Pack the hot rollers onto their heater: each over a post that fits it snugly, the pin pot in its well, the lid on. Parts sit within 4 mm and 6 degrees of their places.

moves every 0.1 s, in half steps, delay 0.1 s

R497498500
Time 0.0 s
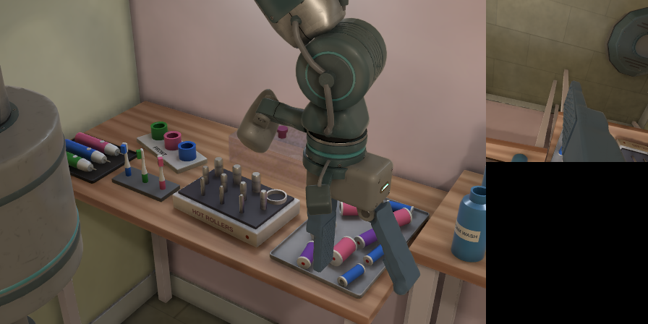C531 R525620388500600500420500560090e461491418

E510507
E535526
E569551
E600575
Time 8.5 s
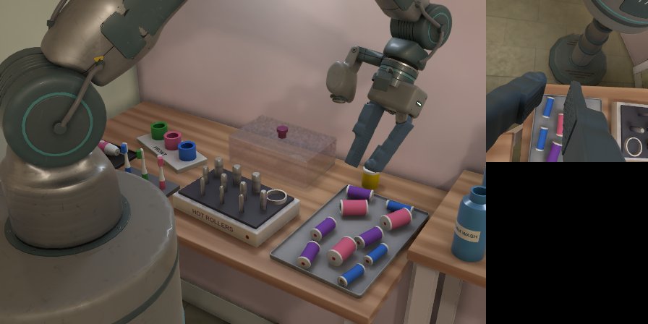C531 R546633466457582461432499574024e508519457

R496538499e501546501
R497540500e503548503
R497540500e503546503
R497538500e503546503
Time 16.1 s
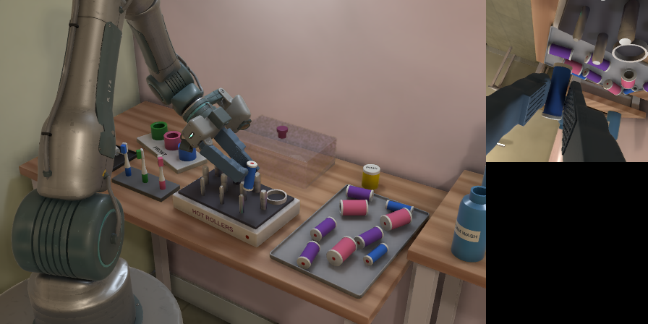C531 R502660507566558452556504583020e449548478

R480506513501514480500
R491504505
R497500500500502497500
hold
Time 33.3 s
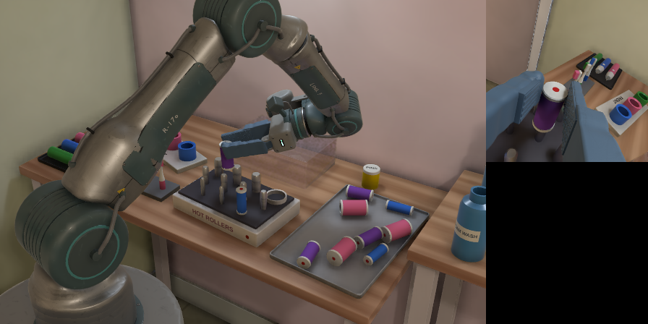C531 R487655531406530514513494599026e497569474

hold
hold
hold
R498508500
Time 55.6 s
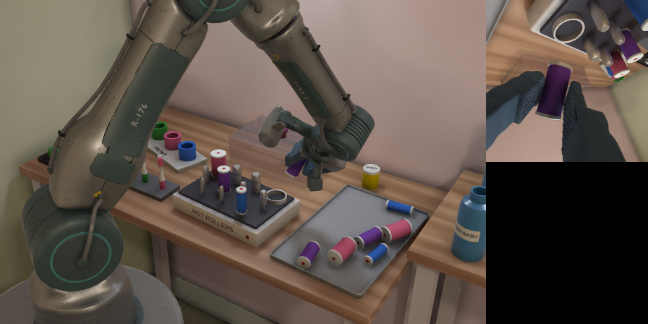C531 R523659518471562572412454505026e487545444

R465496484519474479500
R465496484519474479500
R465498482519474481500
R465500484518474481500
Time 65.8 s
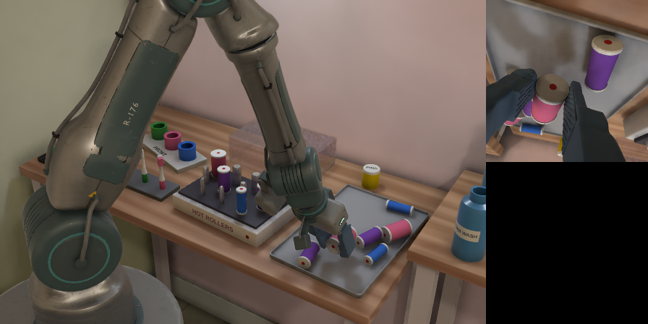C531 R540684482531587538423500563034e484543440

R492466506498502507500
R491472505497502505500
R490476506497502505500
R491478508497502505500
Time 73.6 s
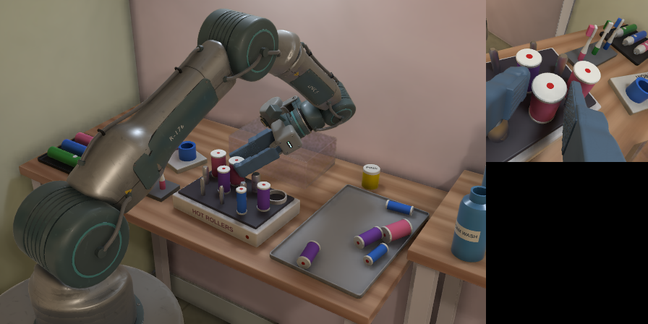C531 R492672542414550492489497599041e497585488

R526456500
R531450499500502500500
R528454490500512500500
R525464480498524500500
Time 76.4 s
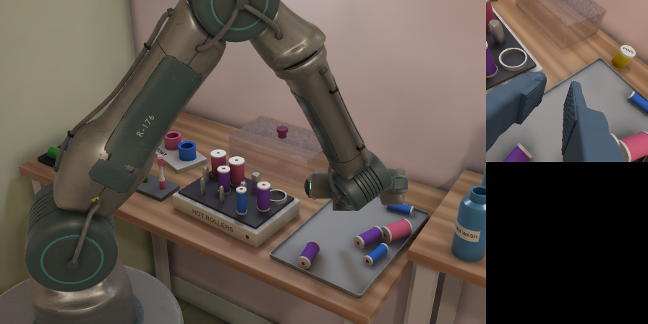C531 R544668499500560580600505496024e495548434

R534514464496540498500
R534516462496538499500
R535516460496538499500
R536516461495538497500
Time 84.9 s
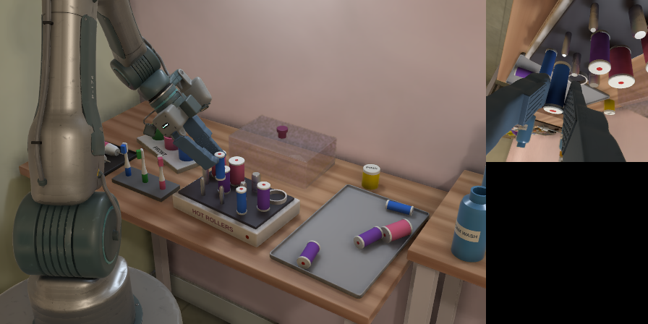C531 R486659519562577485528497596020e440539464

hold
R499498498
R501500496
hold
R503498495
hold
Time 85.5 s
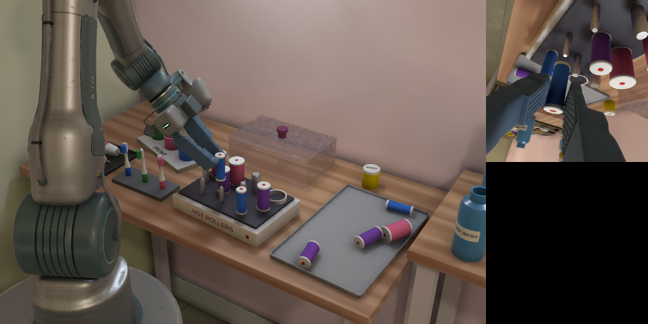C531 R486659519562577485528497596020e441539464

hold
hold
R500508500498500501500
R500518500496500499500
R502520499
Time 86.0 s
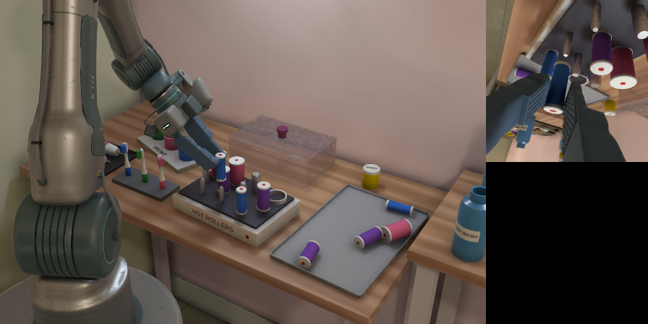C531 R486660519562577484528497596020e441539465

R499518498
R499518496
R501518498
R501524498
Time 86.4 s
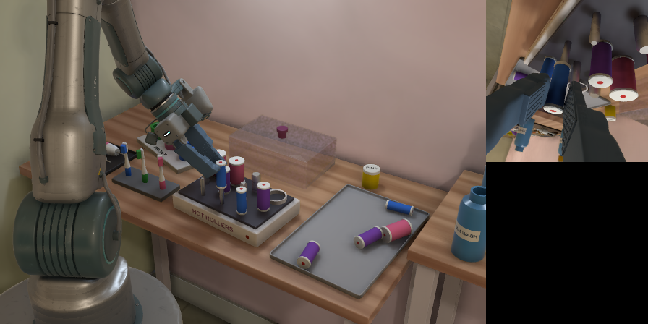C531 R486665519562576483528499596020e441542469

R501534498
R501538498
R501536498501500502500
R501526498
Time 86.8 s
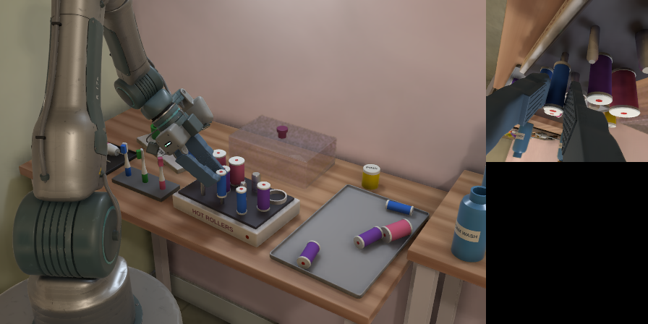C531 R486671519562576483528499596020e441545474

R501518498
R501510498
hold
hold
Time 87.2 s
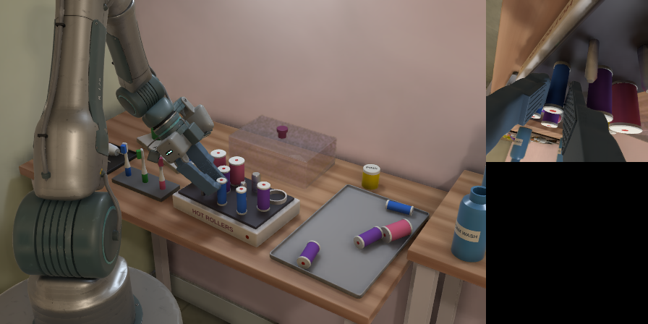C531 R486675519562577483528499596020e442546477

R499500498502500499510
R499500498502500499508
hold
R501498497
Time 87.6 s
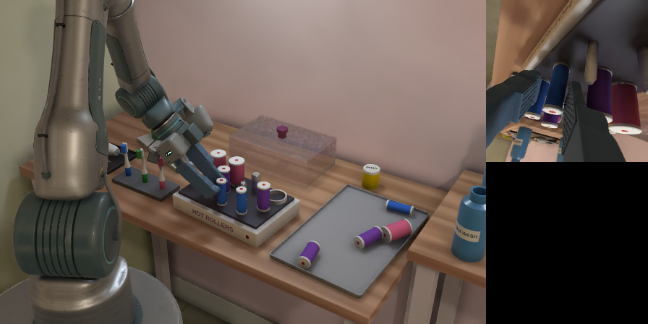C531 R486675519562576483528499596030e442547477

R502494499
R499492503
R487476506
R479458507501500502500
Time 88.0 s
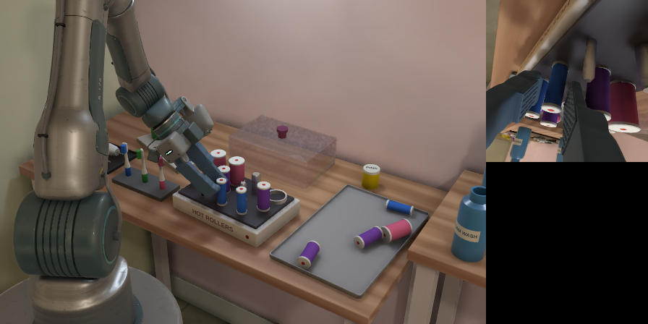C531 R486674519562577483528498596028e442546477

R490438501508498506500
R510428493514496510500
R535432485516492518500
R550450480515488527512
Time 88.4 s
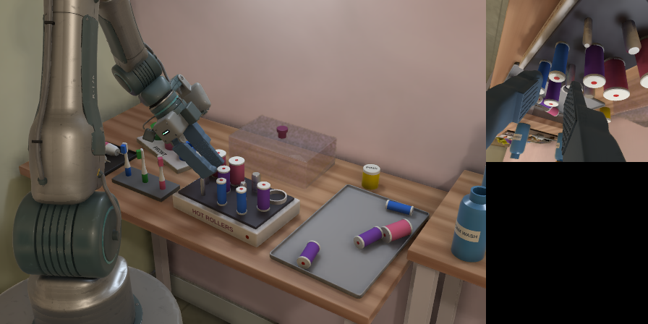C531 R486662520558581490526494596028e441540466

R562472476512482530500
R566486476512478526500
R570500474511474520500
R572508474514472515500
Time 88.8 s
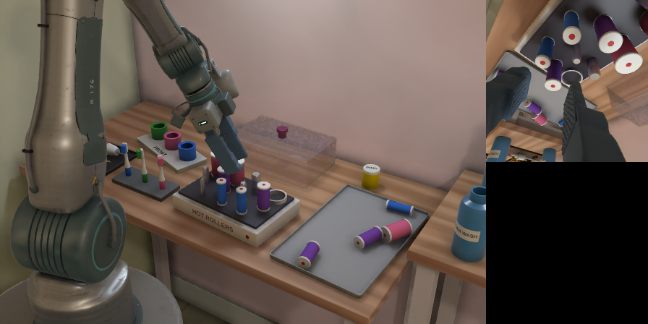C531 R499657515541591505514489598040e447533448

R574516473514470510500
R575518474512470502500
R576522471512470495500
R579526471510470490500
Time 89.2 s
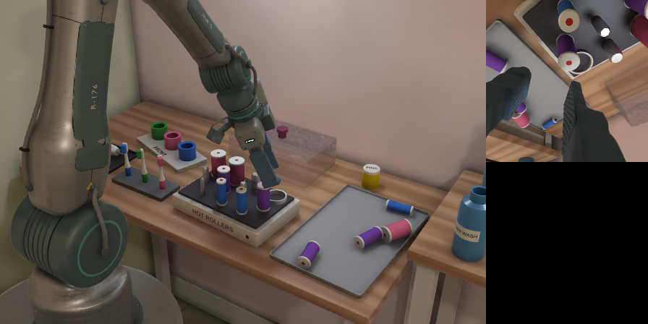C531 R515661510533592521494479598040e453533443

R580530471508470482500
R578532474507472480500
R563526478504478482500
R552518479500482484500
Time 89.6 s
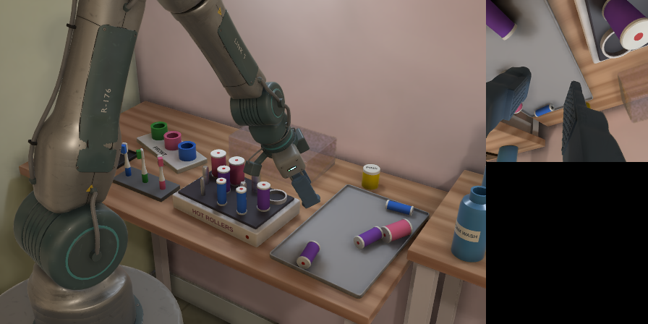C531 R531668505538586534472475593040e463535444

R544514482501484484500
R549520482500484482500
R561526478498482475500
R568532474496480472500
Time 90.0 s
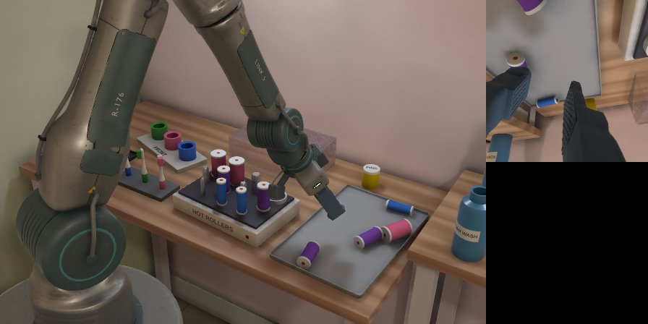C531 R542672501543581540458479588040e472538446

R567534472492482468500
R559530477491484470500
R546522483490488475500
R529514489492492482500
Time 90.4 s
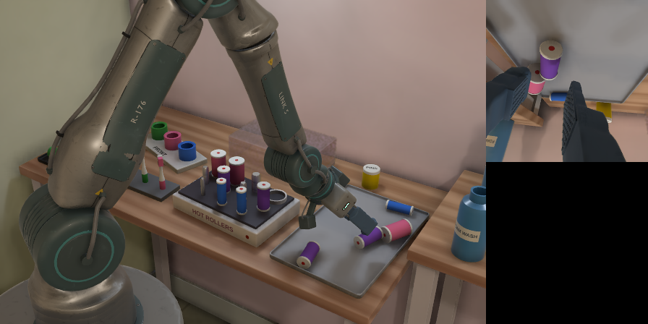C531 R556679496554573542443495582040e485545448

hold
hold
hold
hold
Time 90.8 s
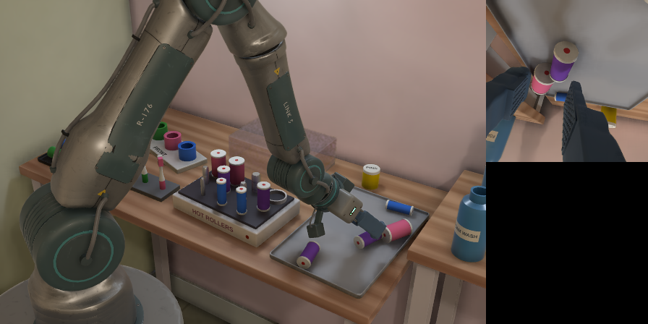C531 R559681495557571541441500581040e488548449

hold
R496496502
hold
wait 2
R497508500
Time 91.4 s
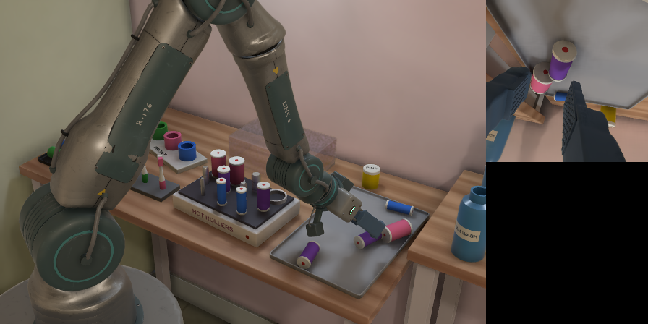C531 R558681496557571541441500581040e488548449

R497520500
R497530500
R498534499
R498530499
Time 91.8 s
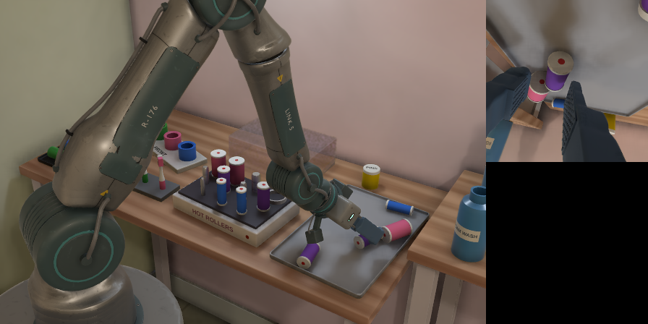C531 R558686496557571541441500581040e491550451

R497524498
R496512499
R497506500
hold
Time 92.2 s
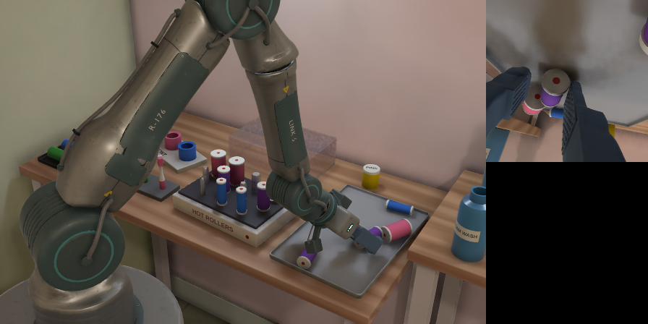C531 R558691496557571541441500581040e495554453

R498498499
R498498499500500500460
hold
hold
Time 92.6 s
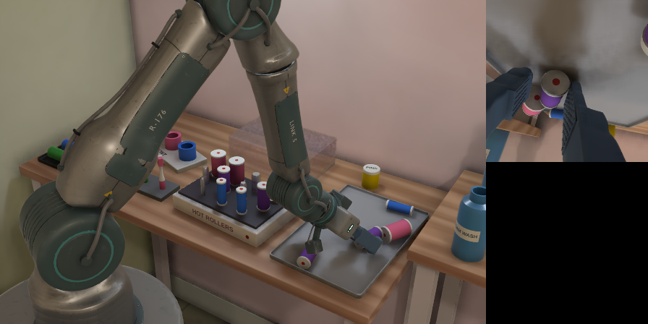C531 R558691496557571541441500581030e495555454

hold
R497494498
R497476498
R497454500
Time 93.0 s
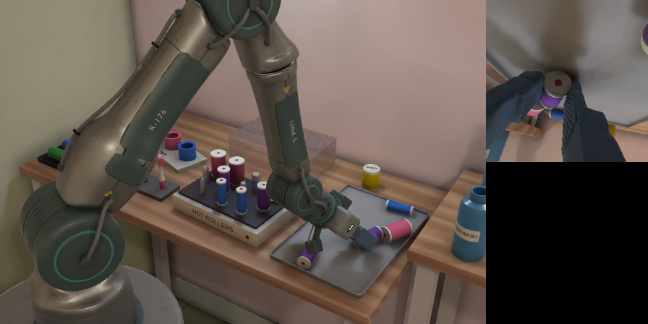C531 R558690496557571541441500581026e495555454

R497430500
R496414502
R486410505497498500500
R475416511494496501500
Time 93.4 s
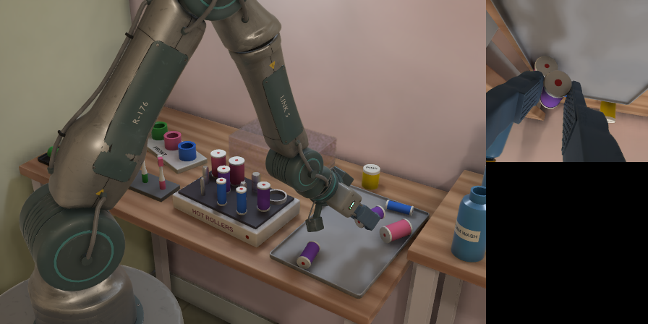C531 R558676496557571541441500581026e486546448

R455428521488494509500
R439438527481492518500
R432450531476490524500
R433462531474490525500
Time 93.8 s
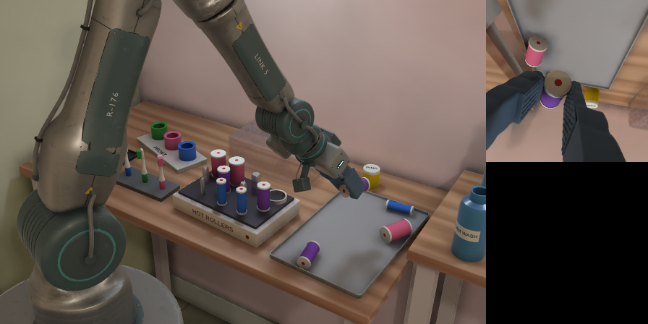C531 R548661500549579536437503578026e469537442

R436474529472490526500
R435480528473490527500
R439482525474490528500
R441486524474490527500
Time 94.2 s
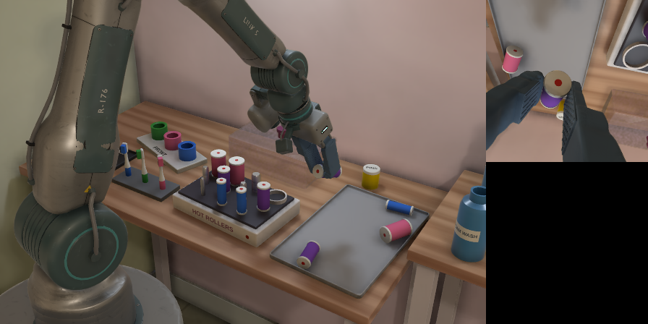C531 R535656506531592522431506573026e462534442

R443490522474492528500
R446490522474492528500
R448492518474492527500
R450494516473492527500
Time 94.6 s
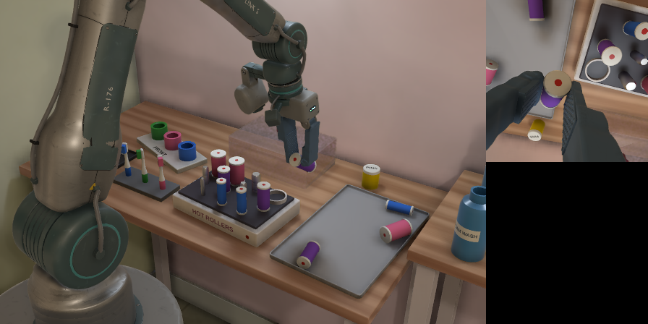C531 R523654511511599505426505567026e462536447

R451498517471492528500
R452498518473492526500
R453500516473492527500
R454500514473492527500
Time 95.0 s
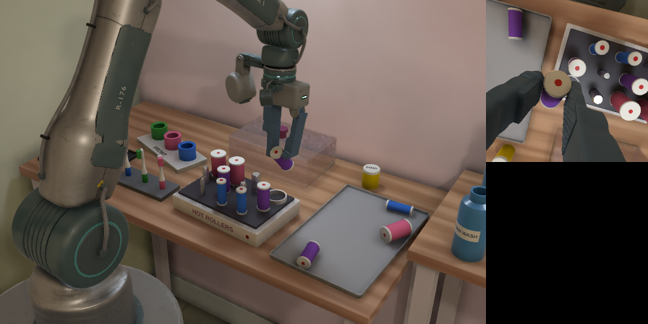C531 R513653515493599485421503562026e467541457

R457500513473494527500
R458502514472494526500
R459506512472492526500
R459508512471492525500
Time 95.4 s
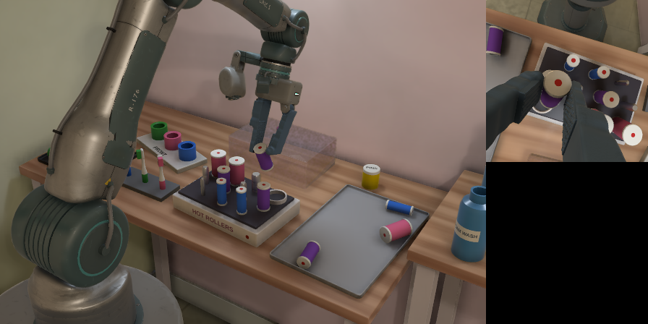C531 R504654518476591465418500557026e472549469

R462510512471494525500
R464514511472494523500
R472516508477494519500
R477516505483496515500
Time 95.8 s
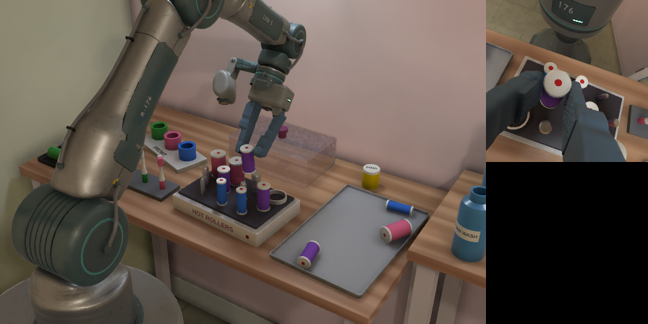C531 R497657521464576446415497553026e476561482

R487508501491498508500
hold
hold
hold
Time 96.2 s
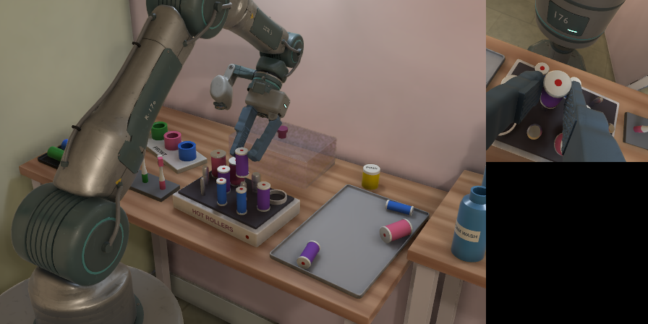C531 R495659521461571441415496552026e477566488

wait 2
R500498496
R502500495
hold
R501498497
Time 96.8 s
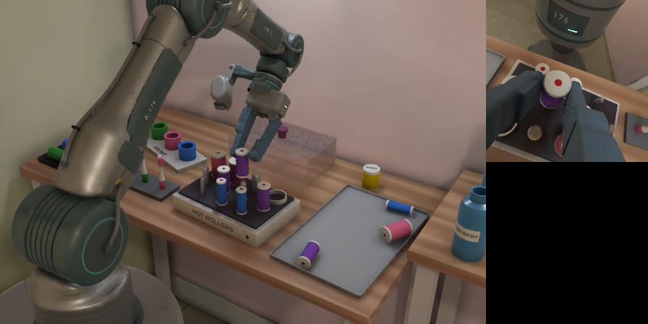C531 R495659521461571441415496552026e477566487

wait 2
R499506498
R499516498501500502500
R499520498
R499520498
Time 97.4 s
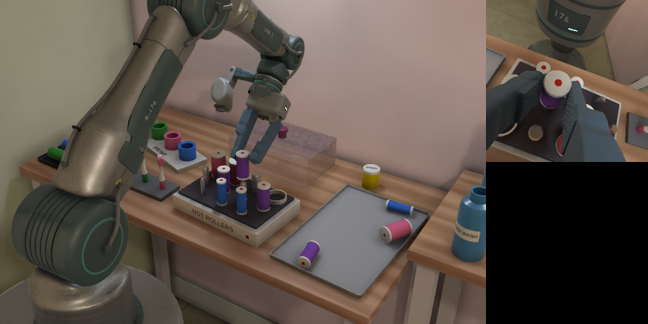C531 R495660521461571441415496552026e478567488

R499518498
R499518498
R499526498
R499534498
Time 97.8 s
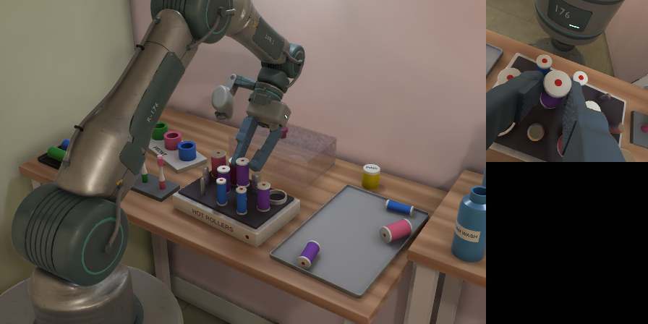C531 R495665521460571441415495552026e479569489

R499540498
R499538498
R498530497
R498522497
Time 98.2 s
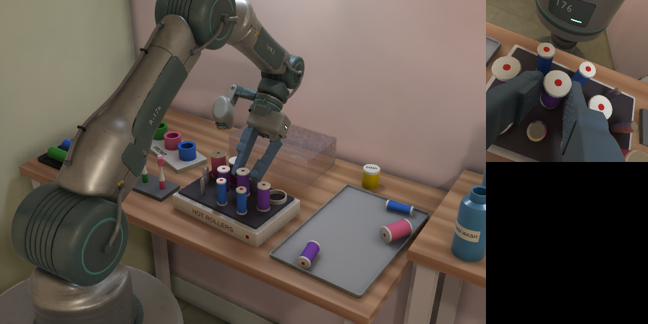C531 R495672521460570441415496552026e480573491

hold
hold
hold
R499498498
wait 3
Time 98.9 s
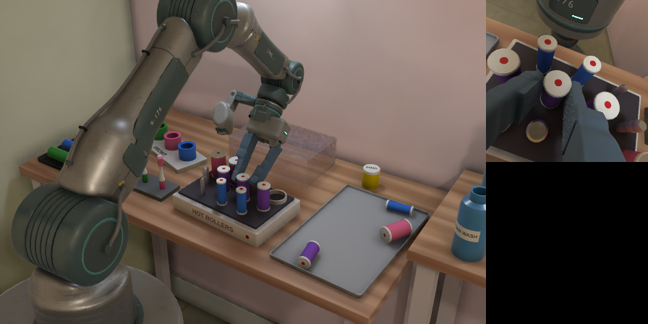C531 R495674521461571441415496552026e480574492

R499498498500500500510
R499498498500500500503
R499500498
hold
R501500497500500500506
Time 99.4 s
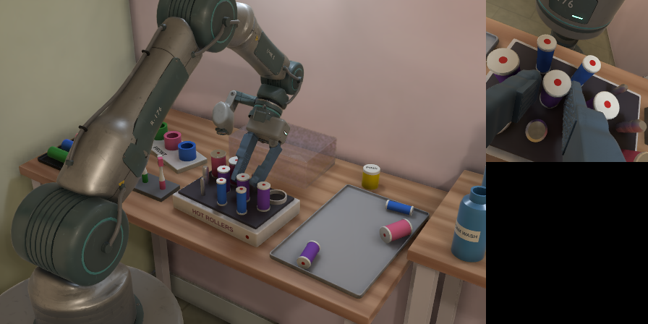C531 R495674521461570441415496552030e480574492

R497498499
R494496501
R499482510
R510462517
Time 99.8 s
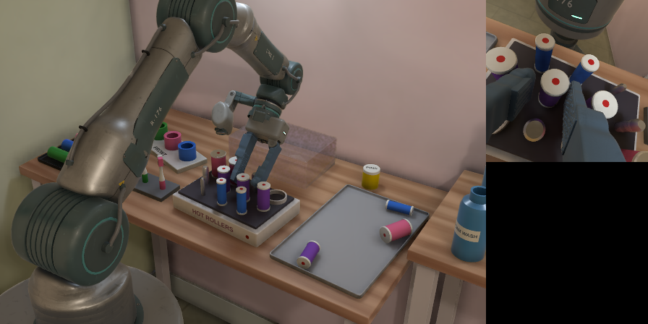C531 R494674522461570441415496552036e480574492

R516444507505500497500
R517436486512500493505
R521442463521498488500
R530458451526498485500
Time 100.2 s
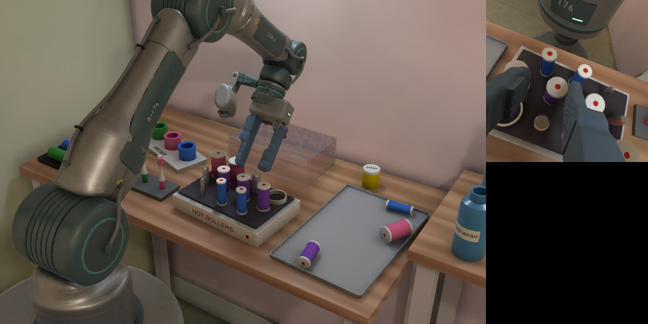C531 R498662521464577447414495551041e478564485

R535476447529498482500
R537488446531498481500
R537496446531498481500
R537500446531498481500
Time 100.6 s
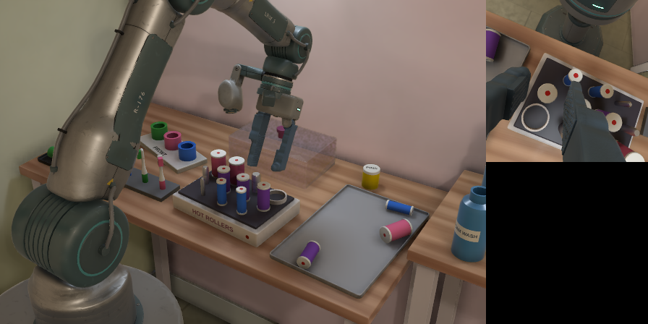C531 R505659511474589463413495549041e475552472

R536506444530498479500
R534510445530498479500
R535514447531498481500
R535518447531498481500
